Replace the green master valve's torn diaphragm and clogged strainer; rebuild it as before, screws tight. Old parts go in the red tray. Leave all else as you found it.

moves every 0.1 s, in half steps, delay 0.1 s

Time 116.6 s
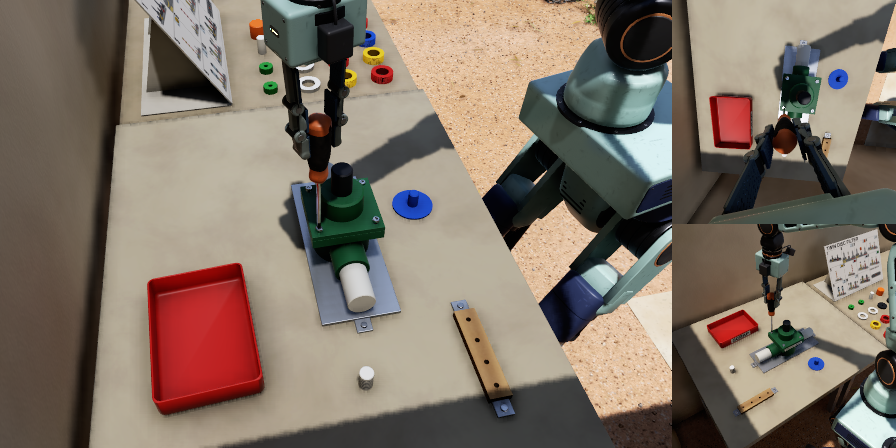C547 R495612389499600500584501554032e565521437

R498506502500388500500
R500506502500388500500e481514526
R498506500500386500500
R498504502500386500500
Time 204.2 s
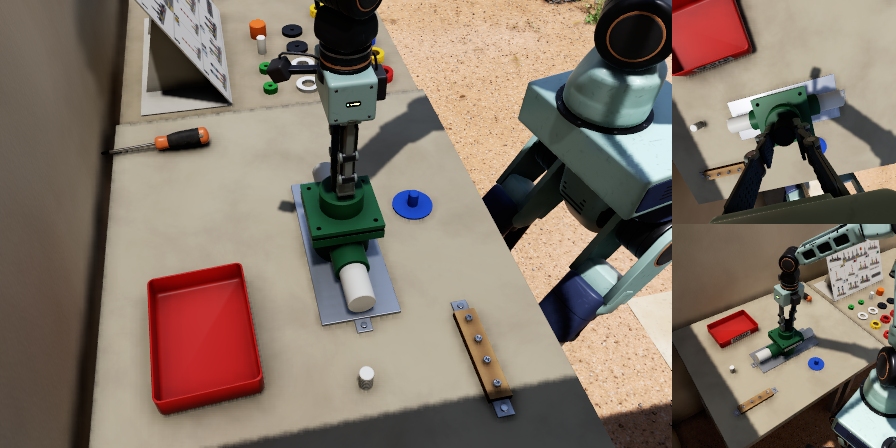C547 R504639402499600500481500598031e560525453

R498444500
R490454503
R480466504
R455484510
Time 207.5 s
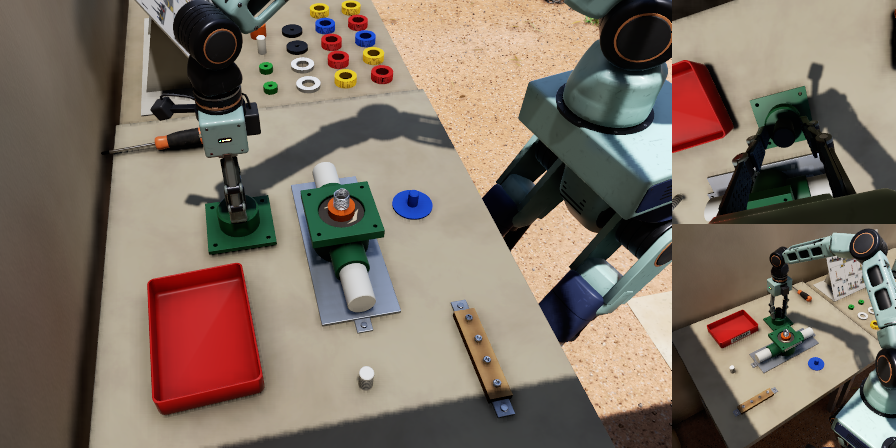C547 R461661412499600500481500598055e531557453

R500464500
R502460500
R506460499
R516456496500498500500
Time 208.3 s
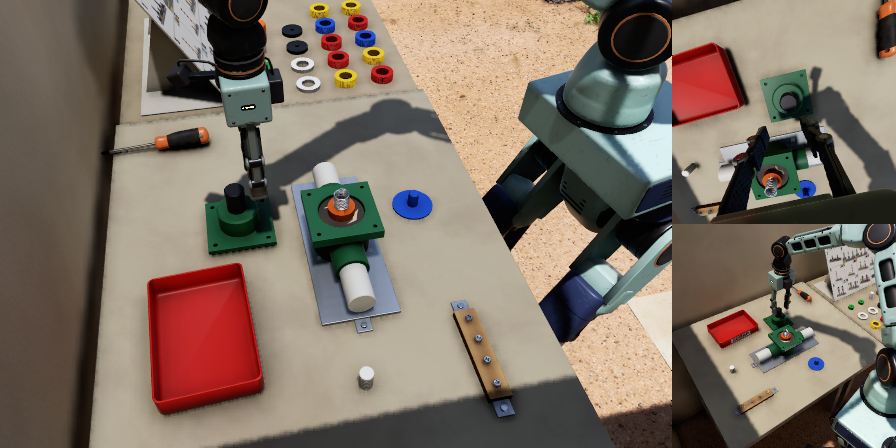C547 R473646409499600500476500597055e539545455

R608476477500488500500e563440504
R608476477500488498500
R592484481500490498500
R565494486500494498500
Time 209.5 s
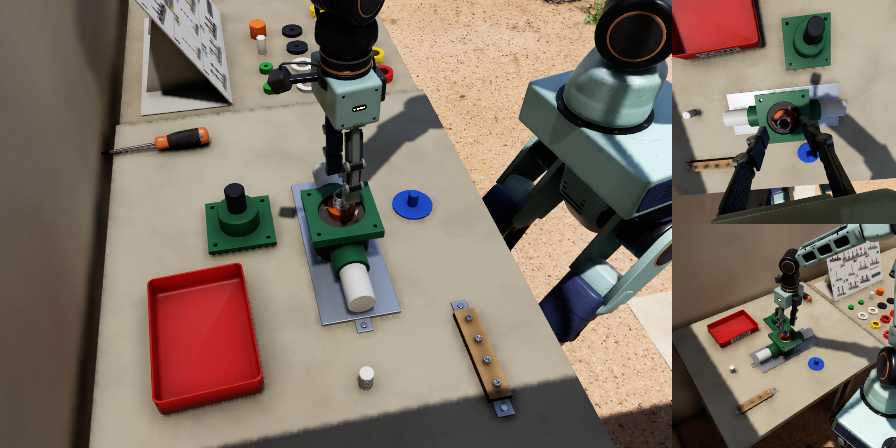C547 R504643402499600500466500594055e558527454

R498548500e472522503
R500540500
R500528500
R500514500
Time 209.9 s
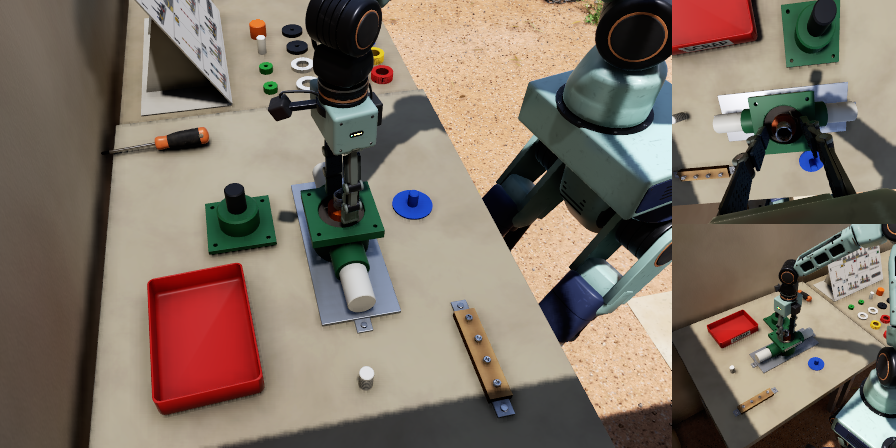C547 R503653402500600500466500594055e552532454

hold
hold
R500500500500500500460
R500500500500500500460
R500500500500500500460
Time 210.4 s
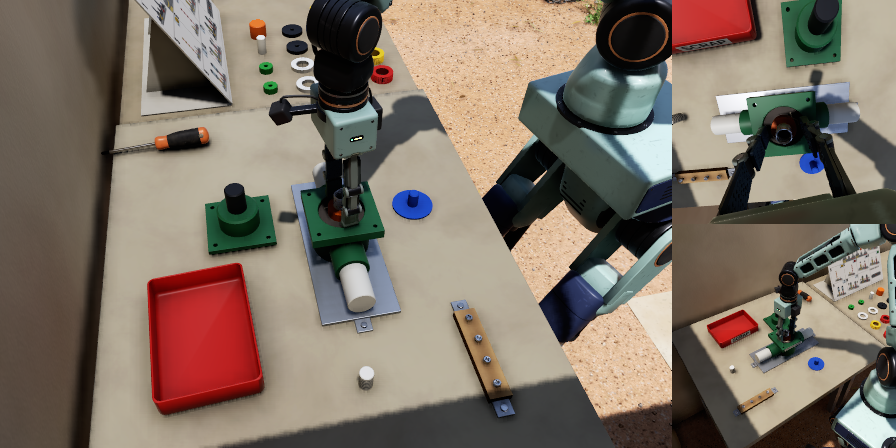C547 R503654402500600500466500594055e552532454

R500500500500500500460
R500500500500500500490
R500500500500500500490
R500500500500500500490
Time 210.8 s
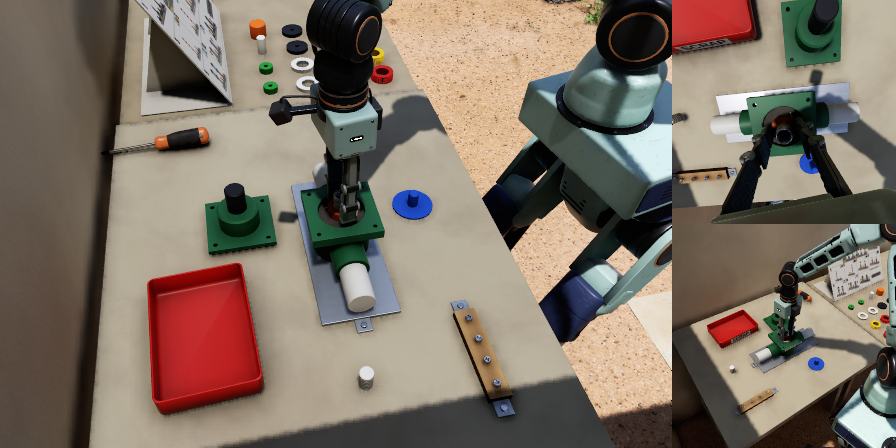C547 R503654402500600500466500594040e552532454

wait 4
R500484500
R500466500
R500460500
R502462500
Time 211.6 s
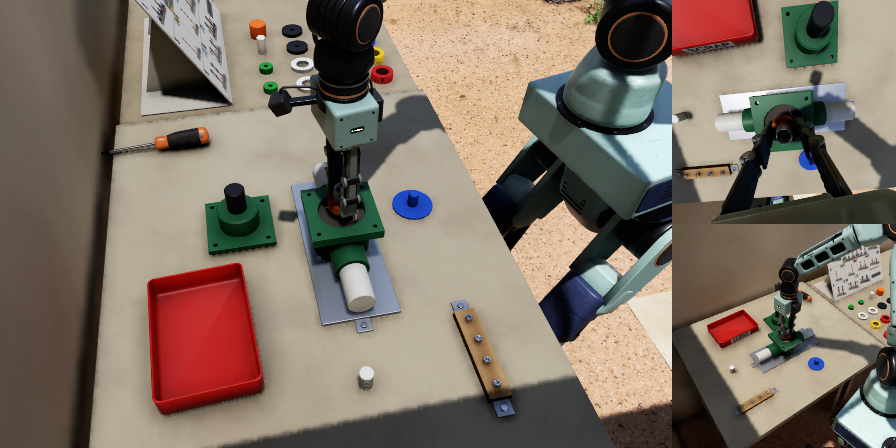C547 R504649402500600500466500594040e554531454

R510464501
R527470503
R555492507e539474505
R582518508
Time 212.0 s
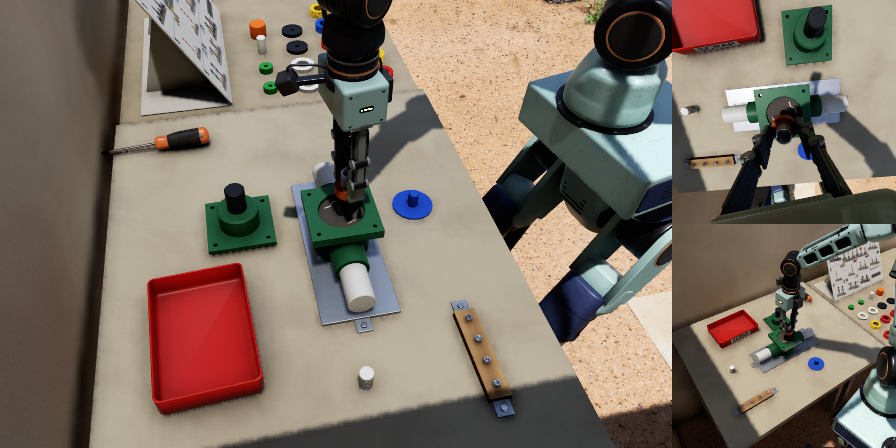C547 R507642402499600500466500594040e560526454

R590544509
R584564508
R555586505
R529596503e442534485
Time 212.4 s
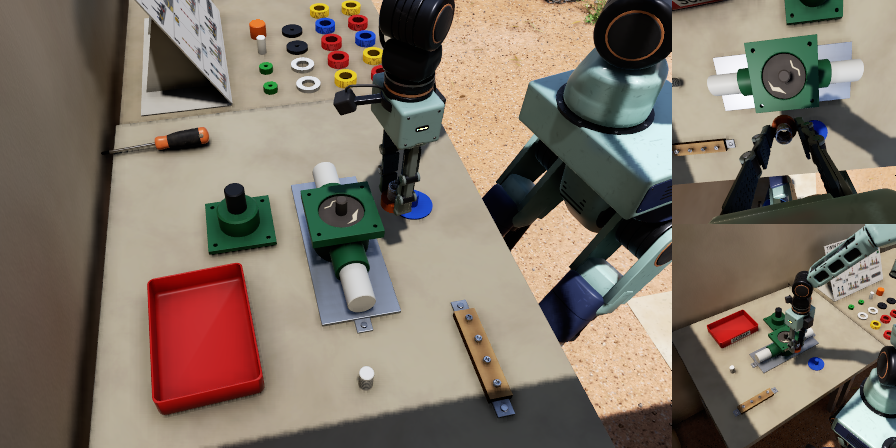C547 R525654404499600500466500594040e566522452

R514584500
R508564501
R502544500
R500532500
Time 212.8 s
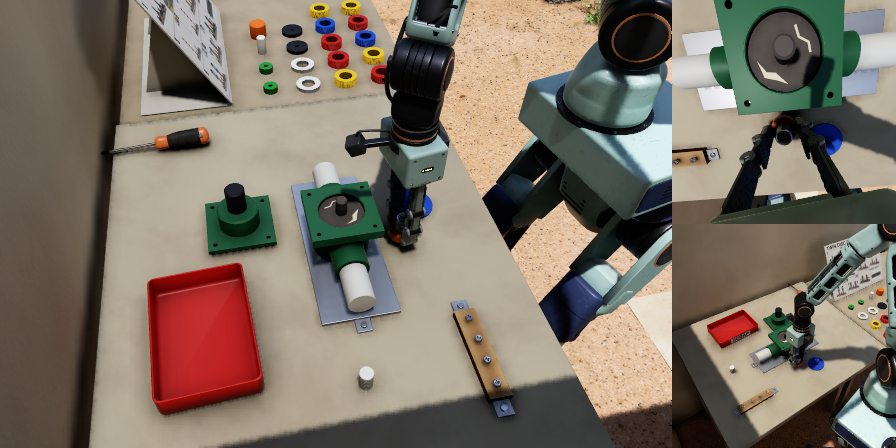C547 R528670404500600500466501594040e555529449

R500516500
hold
hold
R500504500
R500506500
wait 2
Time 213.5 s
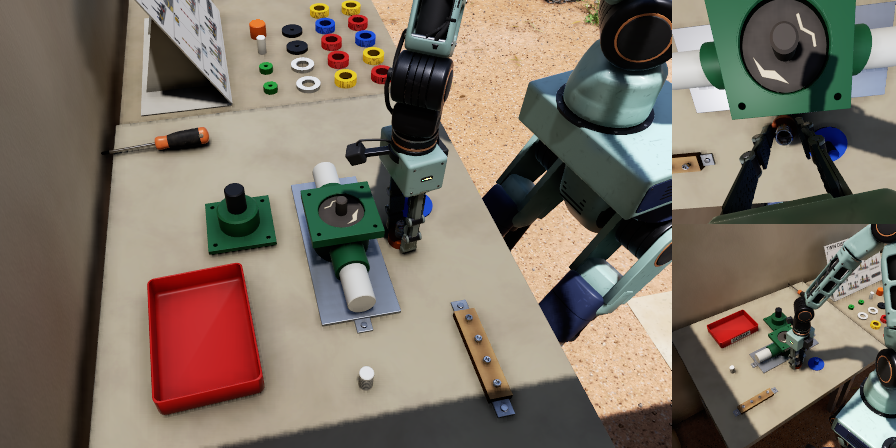C547 R528673404500600500466500594040e552530447

R500508500500500500516
hold
hold
hold
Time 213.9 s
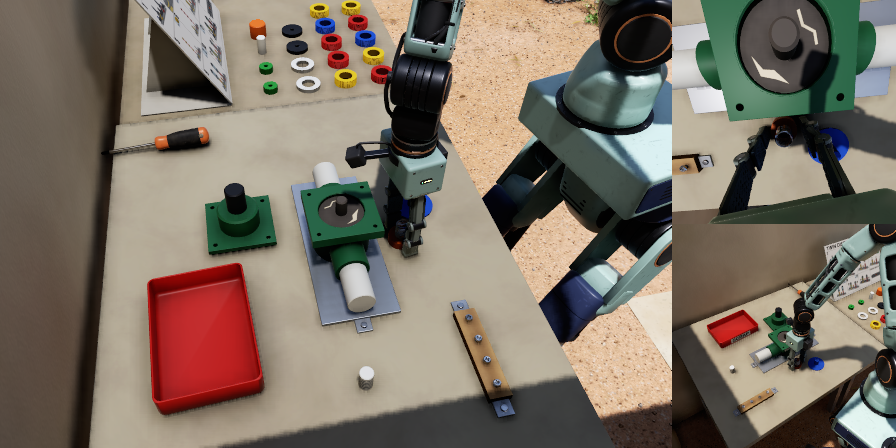C547 R528674404500600500466500594056e551531446

R500488500
R500470500
R500458500
R500456500
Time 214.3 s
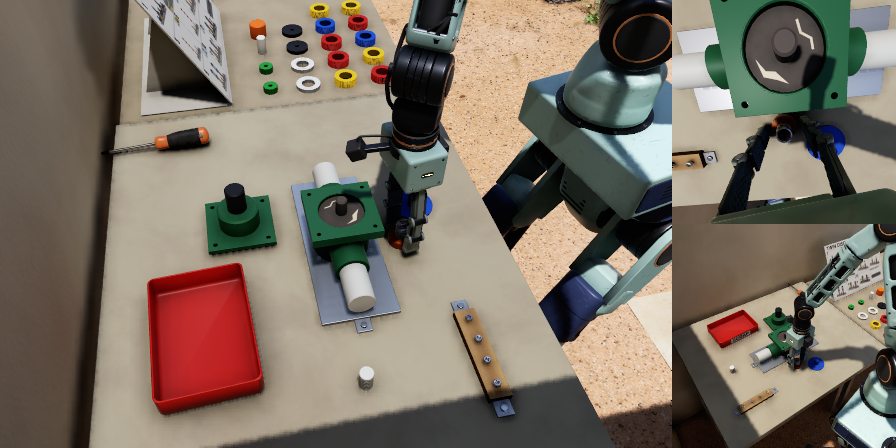C547 R528670404500600500466500594056e554529447

R498458500e529484521
R496456500e527484521
R490450499500498500480
R477438497500496500500
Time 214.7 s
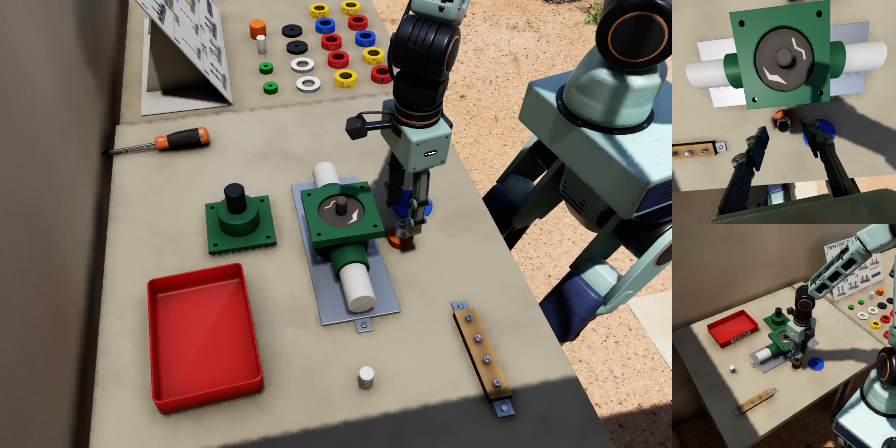C547 R528660404500600500465500594056e560525451

R457436495498492500500
R435444494498488502500
R423460493498486502500
R420472492498484502500e464528516
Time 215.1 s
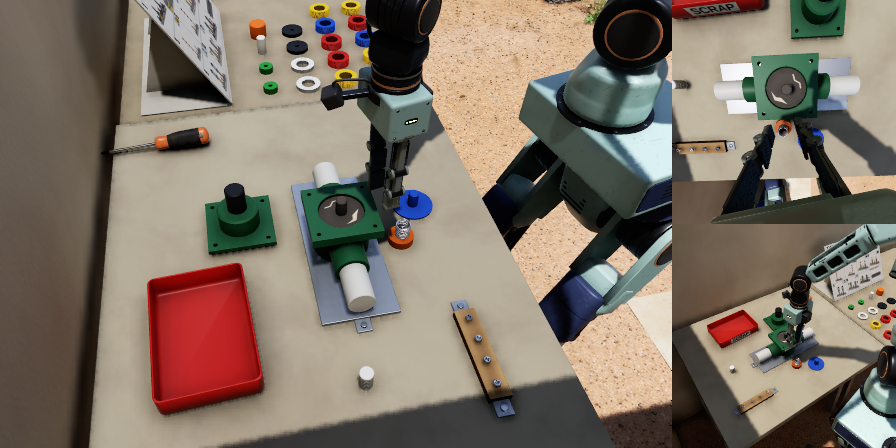C547 R517648403498600499459500591036e565523454

R431484494500486502500e463528513
R449496494500490502500e468522506
R471504495
hold
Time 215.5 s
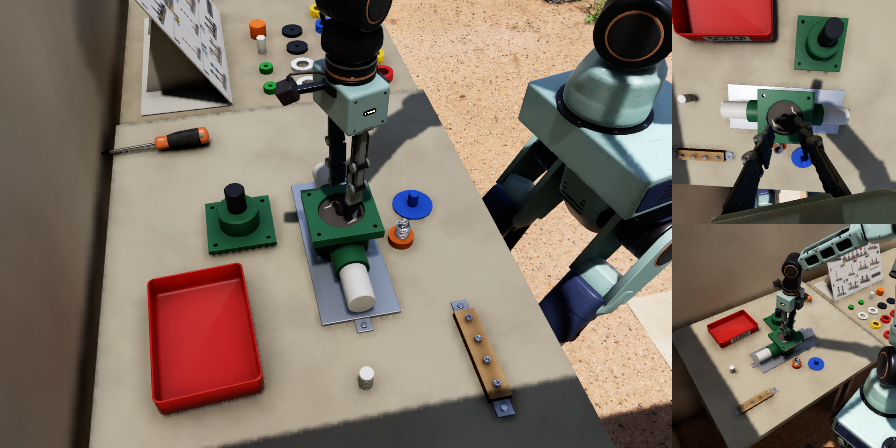C547 R504645402498600498451501587036e558528457

hold
hold
hold
R500520500498498502500
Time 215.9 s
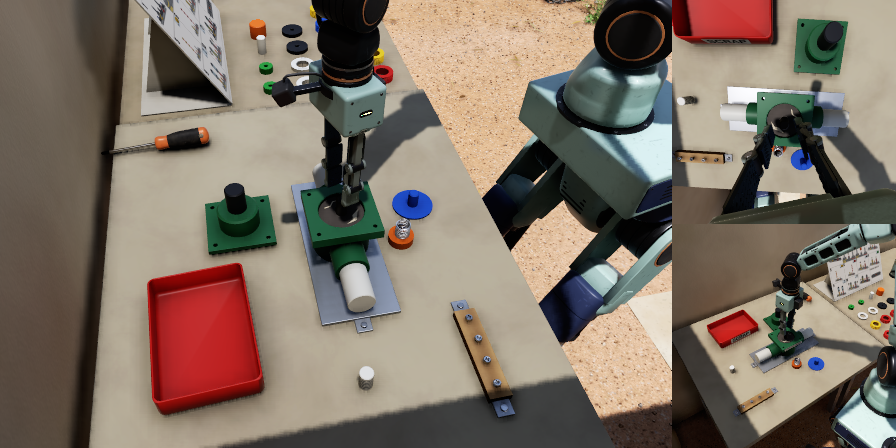C547 R503645402497600498451500587036e557529457

R500536500
R500540500500500502500
R500530500
R502518500
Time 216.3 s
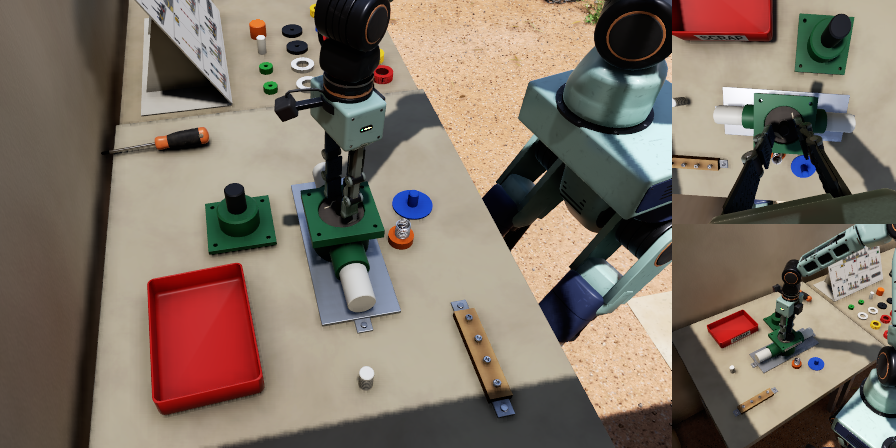C547 R503651402496600498450500587036e554530456

R500506500
hold
R500500500500500500476
hold
hold
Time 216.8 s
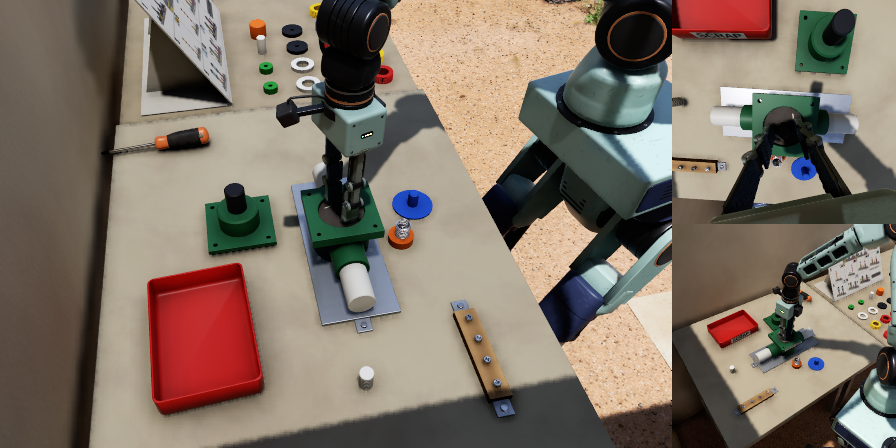C547 R503653402496600498450500587036e553531455

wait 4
R500500500500500500494
hold
hold
hold
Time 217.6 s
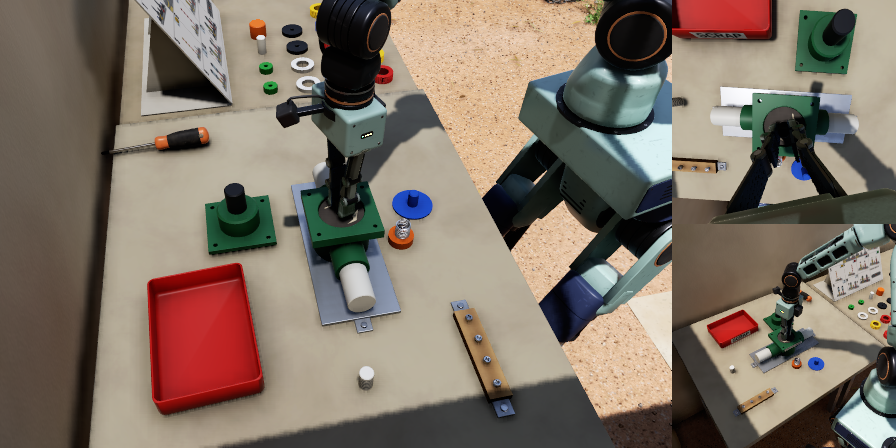C547 R503653402496600498450500587017e553531456

hold
R500486500
R498472500
R493466495
R486468484e500500502
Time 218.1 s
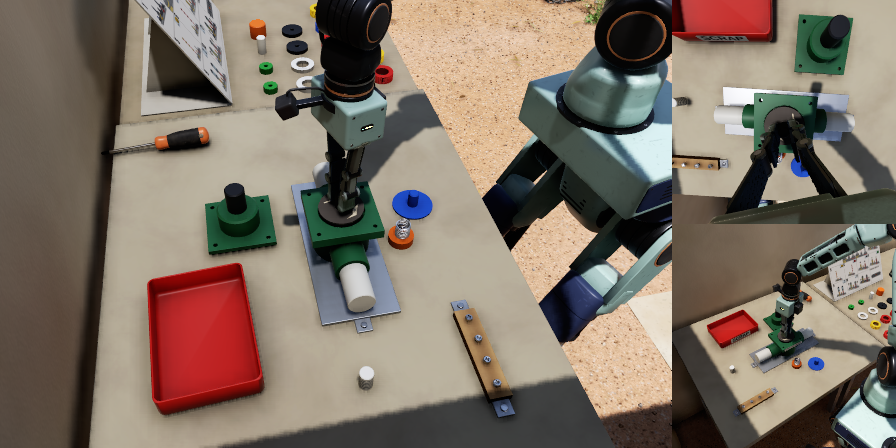C547 R503650402496600498451500587017e555530456

R467482464
R449498444
R437508429
R435512425
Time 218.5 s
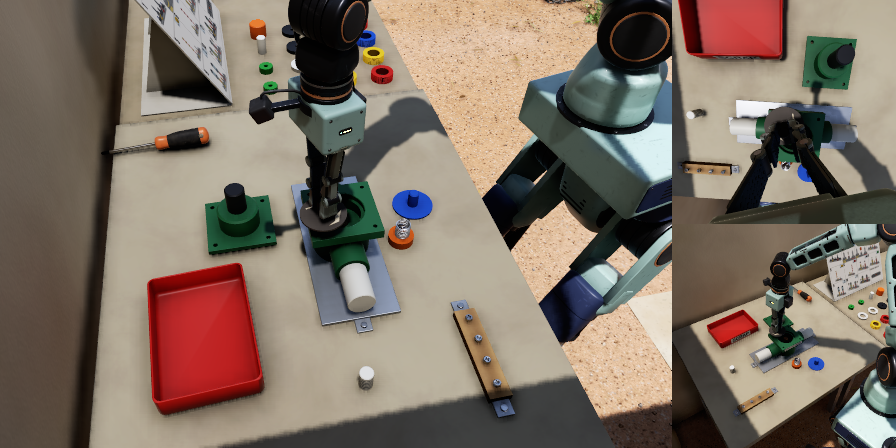C547 R495647393497600498450500587017e550533453

R433514426e441556449
R433518428e445560446
R435522427e450562440
R437524427e456564435
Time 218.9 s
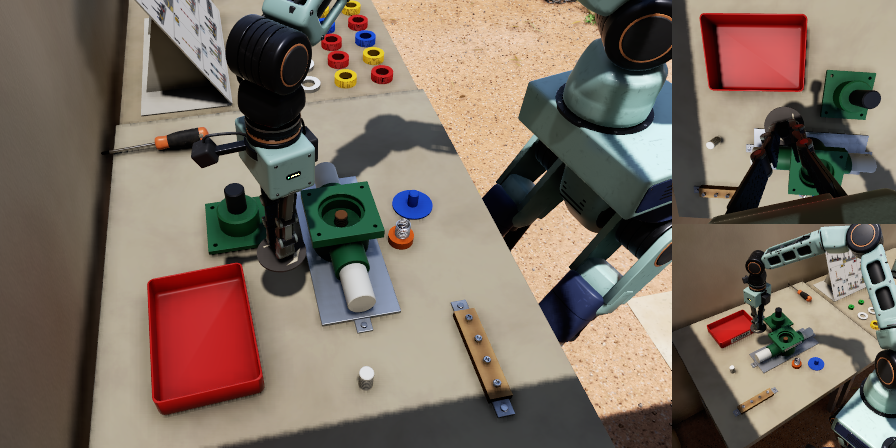C547 R480650377497600498450500587017e537546441

R435526427500500502500
R433526428
R435526427
R437524431
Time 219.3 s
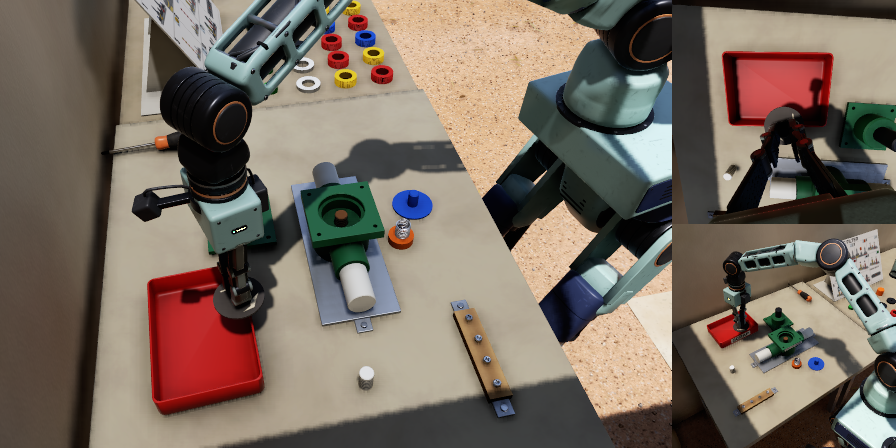C547 R466655361498600499450500587017e528561425

R449520446
R465514462
R481506480500500502500
R493502493500500500500
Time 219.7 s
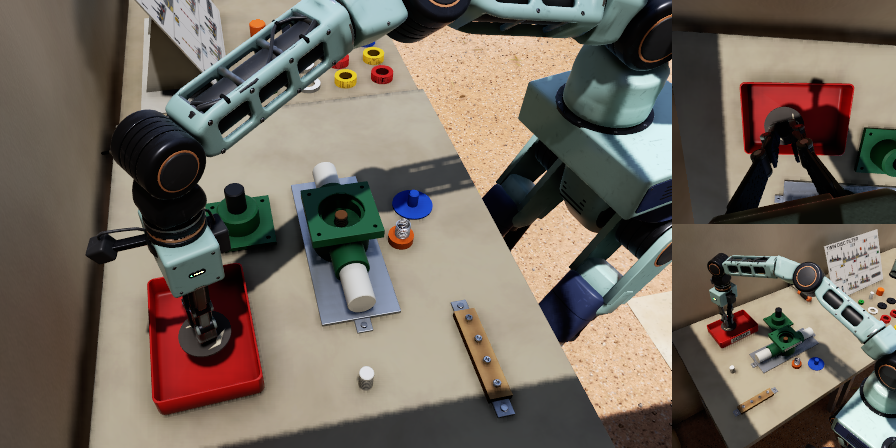C547 R456659351497600498450500587017e525577409

hold
hold
R500516498
R500536496
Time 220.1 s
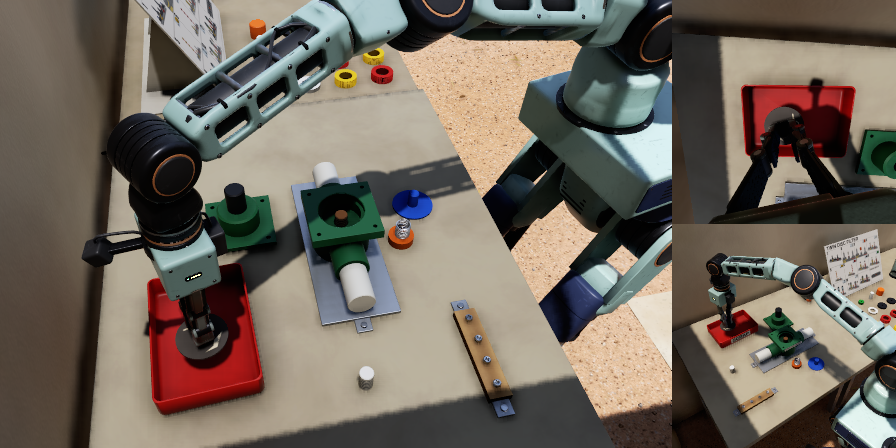C547 R456659351497600498450500587017e526579407

R500546496
R500540496498500500500
R500530498
R500522500
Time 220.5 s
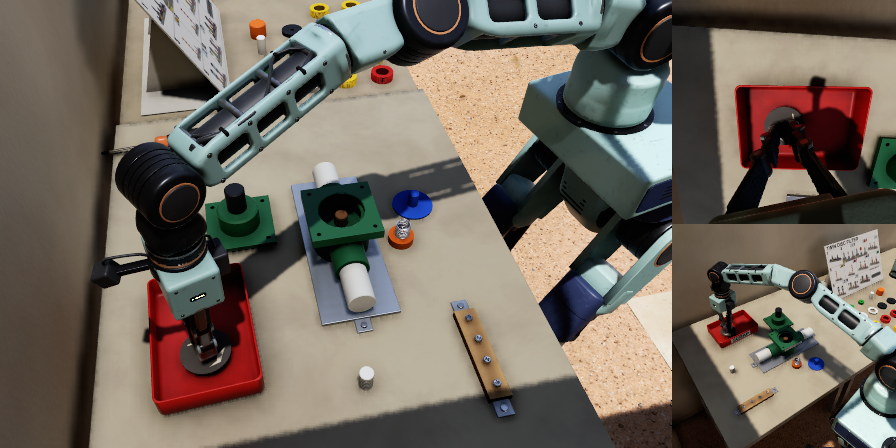C547 R456668350497600498450501587017e525584406

R500512500
hold
hold
R500502500500500500519
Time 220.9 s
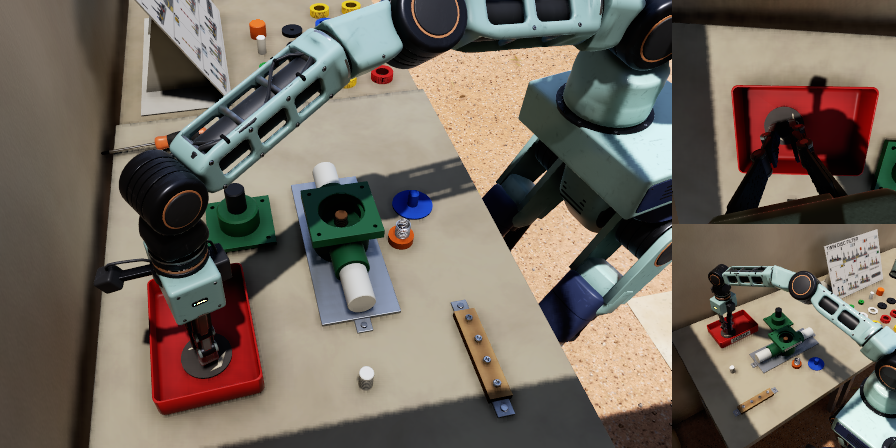C547 R456670350497600497450501587017e525585406

hold
hold
hold
R500500500
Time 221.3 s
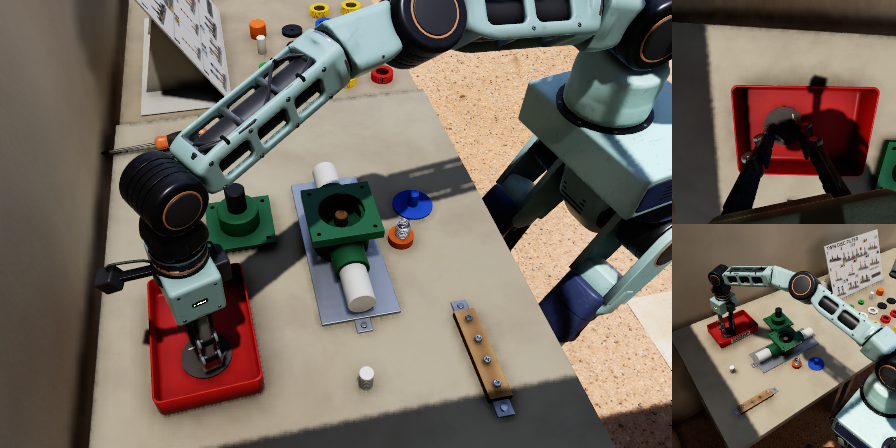C547 R456670350497600497450501587036e525585406

hold
R500488500
R500466500
R502450504
R509450511e499464522
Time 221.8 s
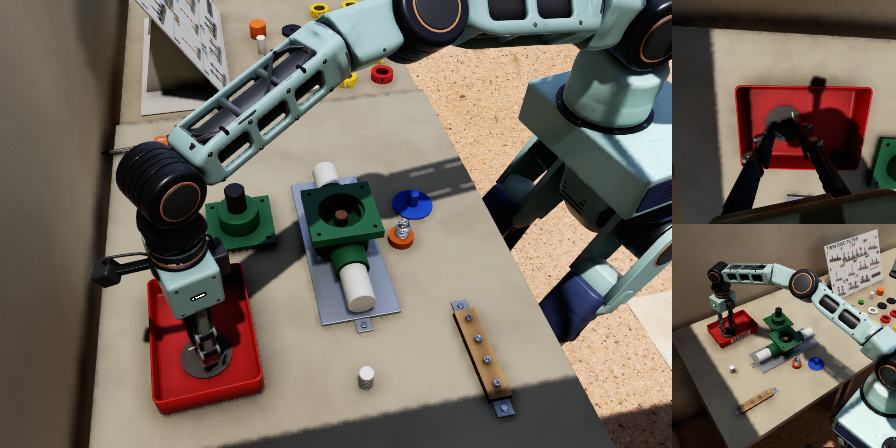C547 R456666350497600497450501587036e525583406

R523460527500502500489e496446551
R544468551500504498500
R561474569
R568478578502504498500
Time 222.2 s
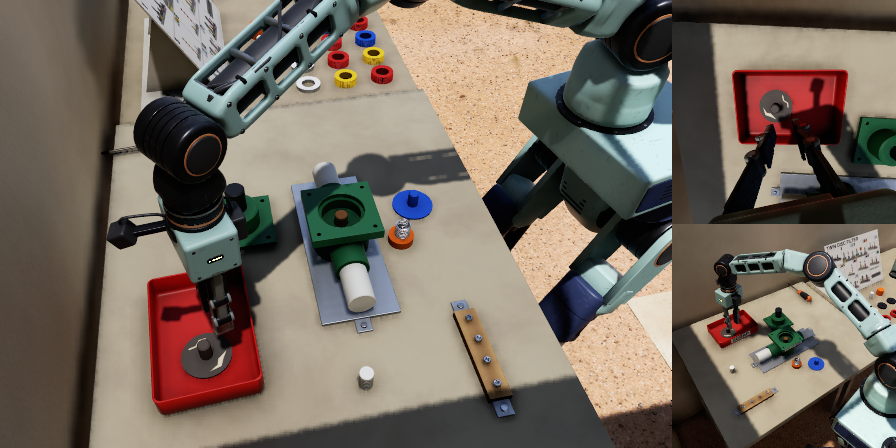C547 R463658358497600498452501588025e525571417

R570478580502504498500
R570480576500504498500e534430579
R570480576
R565480573502502496500
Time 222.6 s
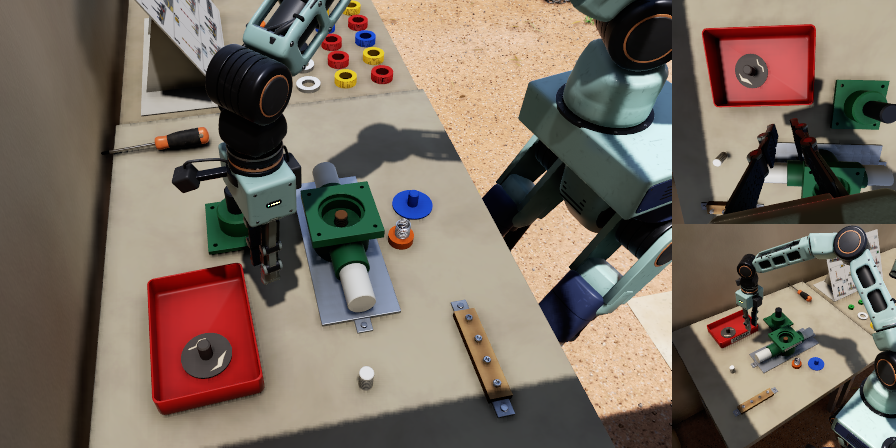C547 R478653375497600498454500589025e532552435

R563482569502504496500
R558488565
R557494568502502498500e544460547
R561496571502504498500e548460547
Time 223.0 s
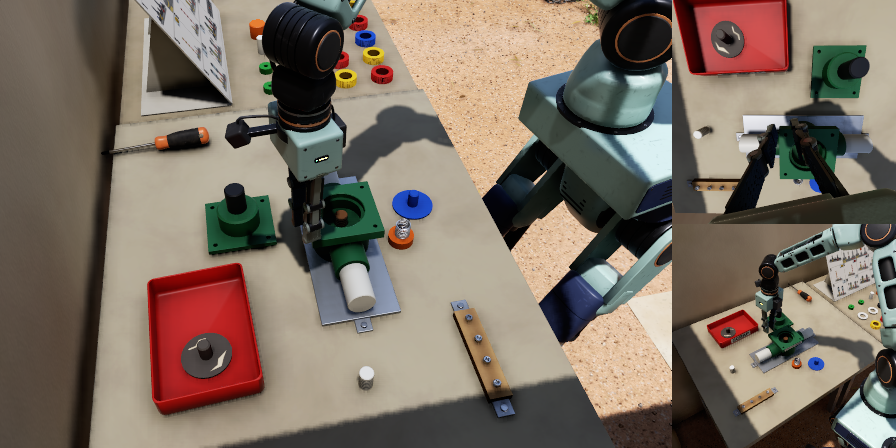C547 R490650388497600498456500590025e543539447

R558498563
R544502547500502496500
R523506527
R507504511
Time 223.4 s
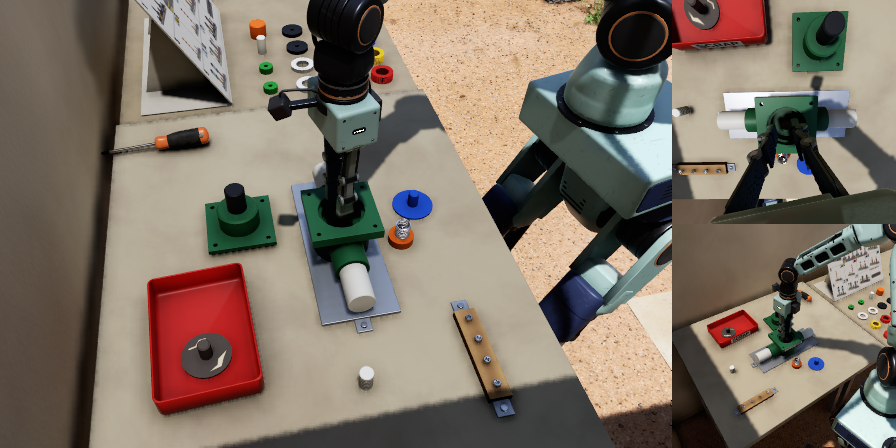C547 R503651402499600499458501591025e553531455

hold
hold
hold
R500518498502502500500
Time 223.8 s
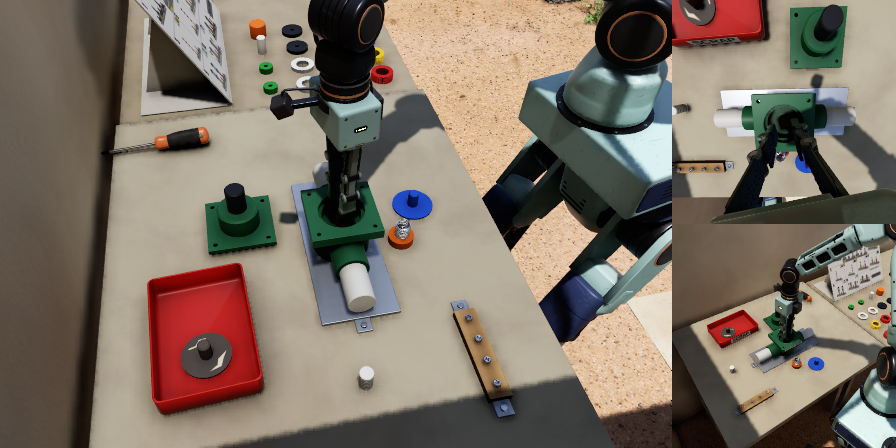C547 R503651402499600499458501591025e553531456

R500536498
R500540498
R500532500
R502518500
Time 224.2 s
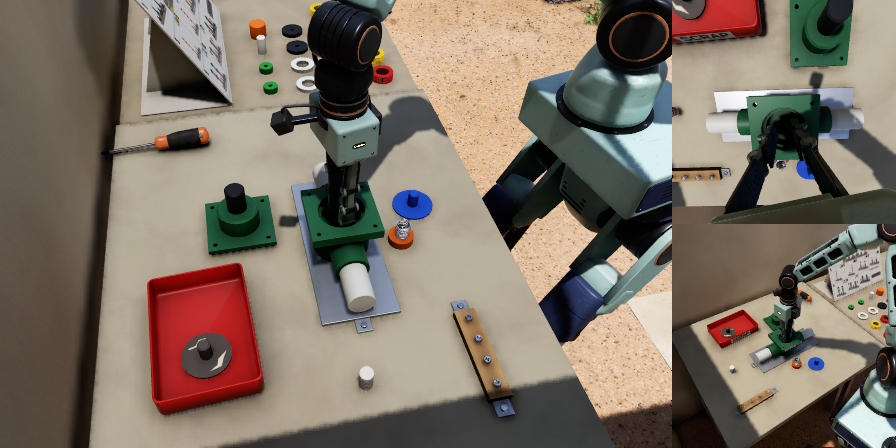C547 R503657402499600500459500591025e550533454

R500506500
hold
hold
R500500500500500500490
hold
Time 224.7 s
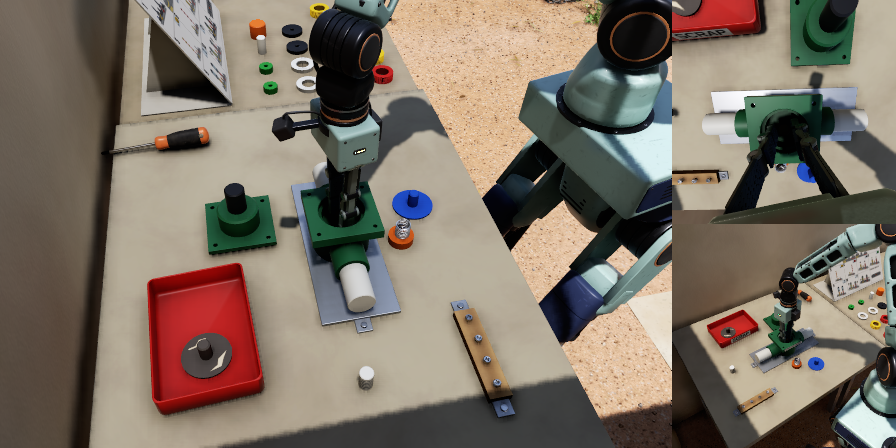C547 R504659402499600500459500591025e549534454

hold
hold
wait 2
R500476500
R500452500e523482507
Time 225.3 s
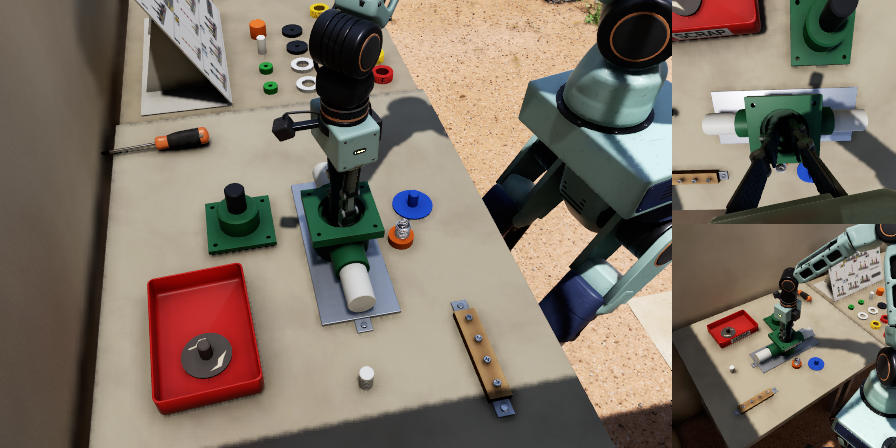C547 R504659402499600500459500591019e549534454

R500442500e527480509
R498446498e525482505
R491456495e516488500
R482466488e502498496
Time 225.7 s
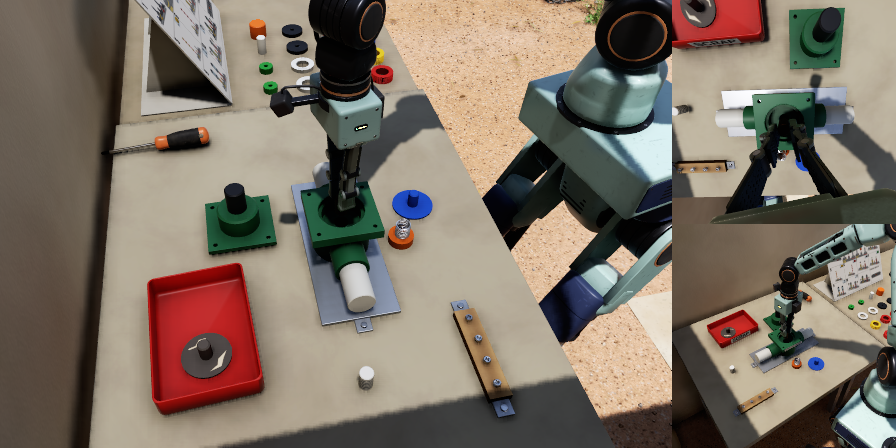C547 R504649402499600500459500591019e554530455

R460486471e472520485
R438502455e447540474
R425516445502500500500e433552464
R420520441e434558456
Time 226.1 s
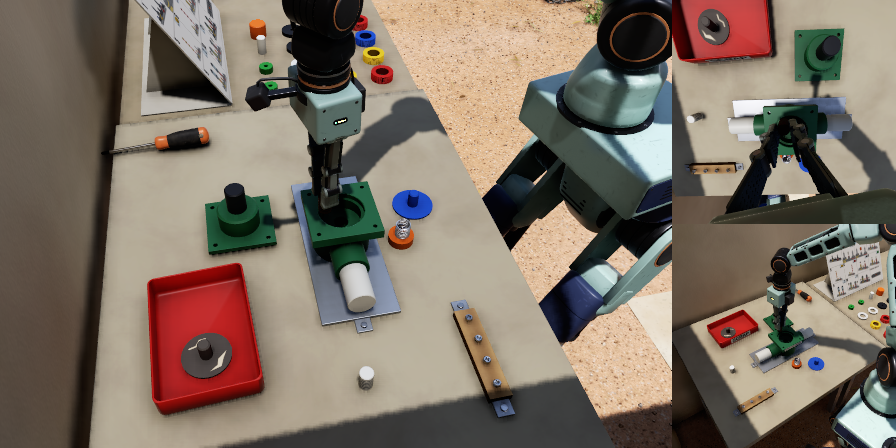C547 R495644396500600500459500591019e549534452

R420524441e438562451
R420526441
R420526441
R421528443500500502500
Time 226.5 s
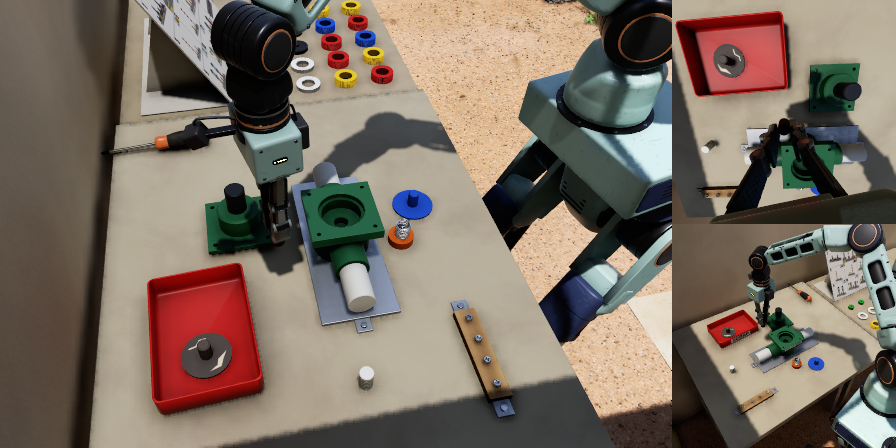C547 R478649384501600500459500591019e535548441

R421528443
R423528445
R438522457
R458516471500500502500
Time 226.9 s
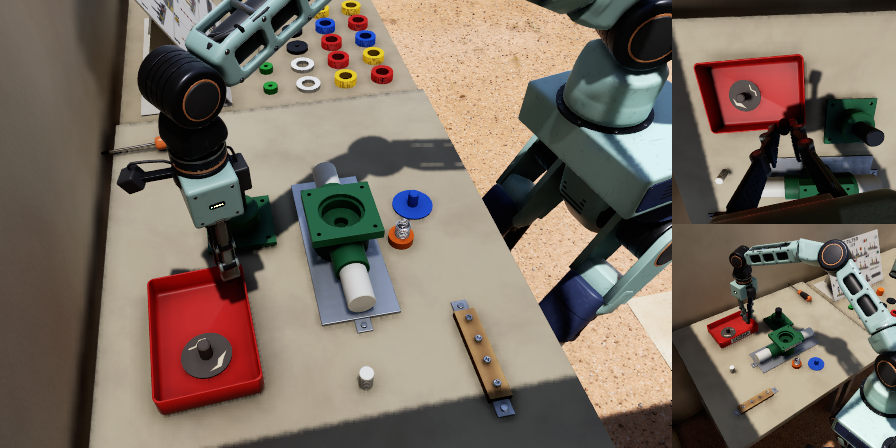C547 R461654372501600501459500591019e526565426

R478506485
hold
R498498500
hold
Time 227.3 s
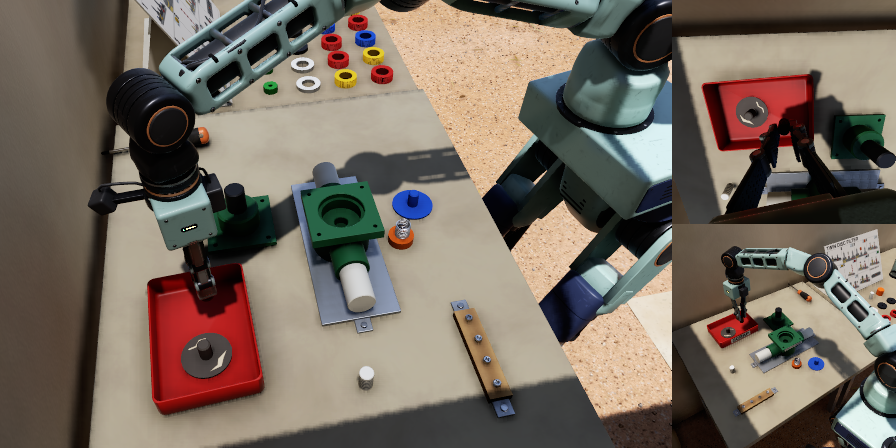C547 R455657367501600501459499591019e524573418

R500504500
R500518500498500500500
R502534502
R502544502498500500500e492520513
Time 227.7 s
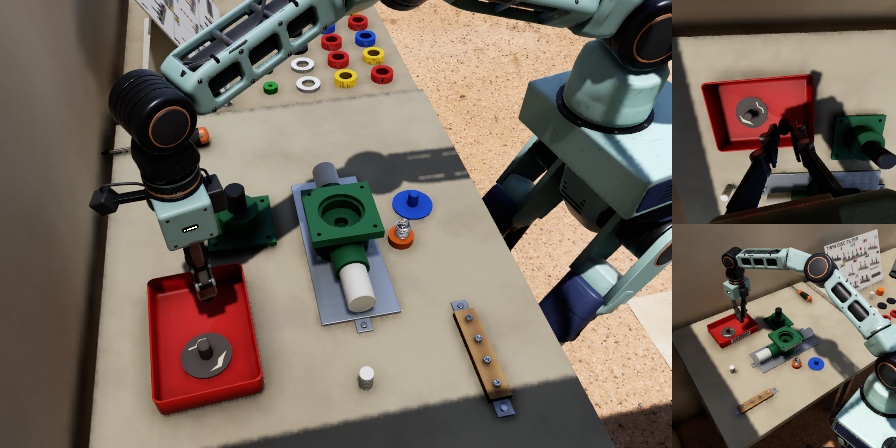C547 R455657367500600501459500591019e524573419

R502542502
R500532502498500500500
R500522500
R500514500
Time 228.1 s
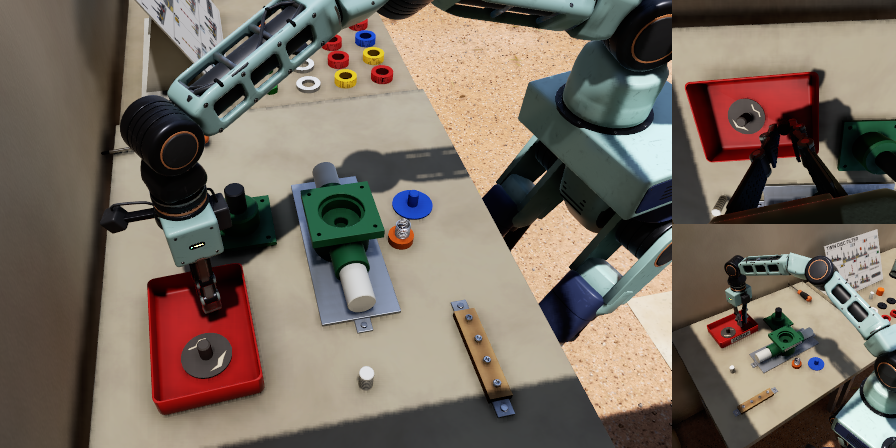C547 R455666368500600499459501591019e523577421

hold
hold
R500502500500500500514
hold
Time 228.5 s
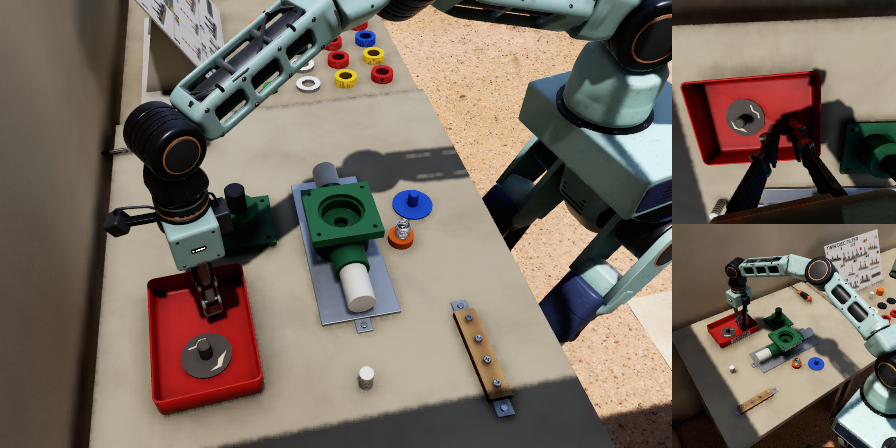C547 R455668368500600499459501591019e522577421

hold
R500500502
R500488500
R500464500
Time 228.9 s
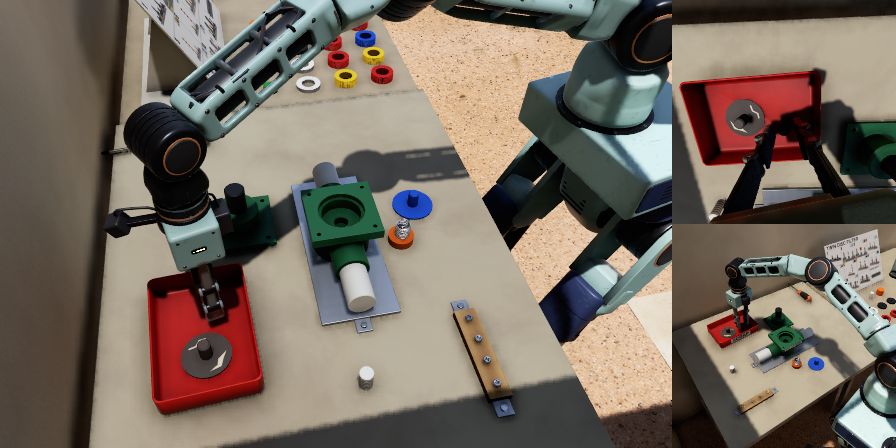C547 R455668368500600499459501591033e522577421

R504450498
R513454494500498500500
R536468482500492498508
R564482466502488498500
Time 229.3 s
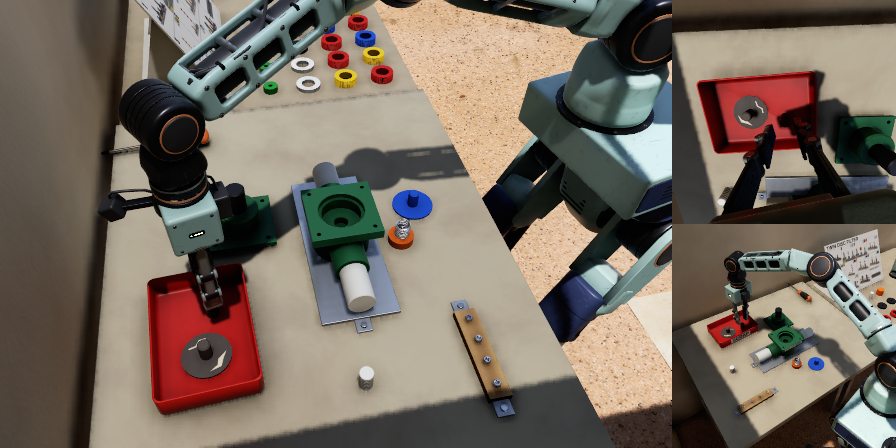C547 R456661368500600499459501591033e524572421

R585494457502484500500
R595496452500482500500e519454506
R597496452500482500500e518460502
R597498452500482498500e519466492
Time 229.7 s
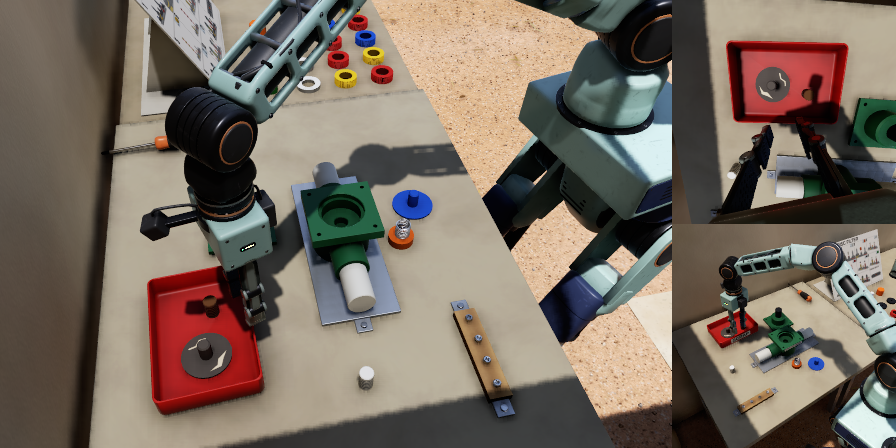C547 R473657359500600500448500586041e528562422

R599498450500482498500e518470484
R595498452502484498500e518476482
R595498452500484498500
R591502455500484498500
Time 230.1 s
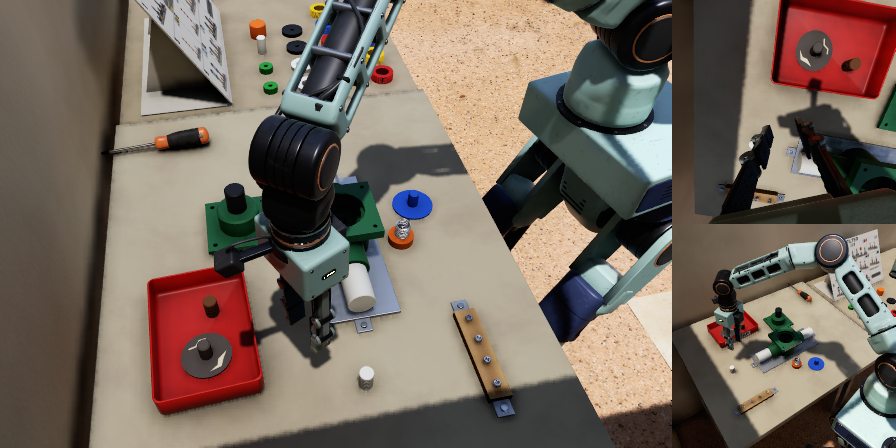C547 R494657348500600500438500578041e532555419

R572510463500486500500
R542524479500492500500
R519526492500496498500
R506514497
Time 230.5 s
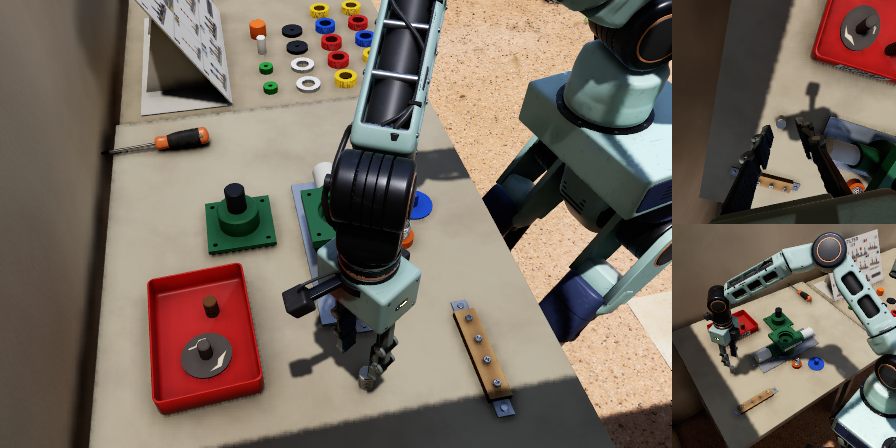C547 R509659340500600500431500572041e535552414

hold
R500500500
hold
R500510500
